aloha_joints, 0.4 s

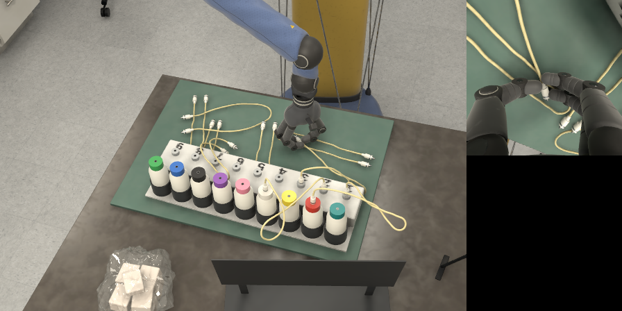R joints 96 23 -115 93 -69 0 -133, 804 -91 15, 5 -5 -100, 39 -92 6, 4, tips 0 -15 156, 15 4 159, -15 19 158. Torso joints 786. Base. Camera 2120 -38 1548, -63 -13 -77, -10 99 -8
[1.673, 0.398, -2.010, 1.626, -1.197, 0.005, -2.318, 0.02, 0.000, -0.015, 0.156, 0.015, 0.004, 0.159, -0.015, 0.019, 0.158, 0.786, 0.000, 0.000, 0.000]

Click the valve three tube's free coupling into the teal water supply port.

[1.717, 0.403, -2.012, 1.651, -1.206, 0.037, -2.303, 0.00, 0.000, -0.011, 0.155, 0.015, -0.002, 0.157, -0.015, 0.013, 0.157, 0.782, 0.000, 0.000, 0.000]
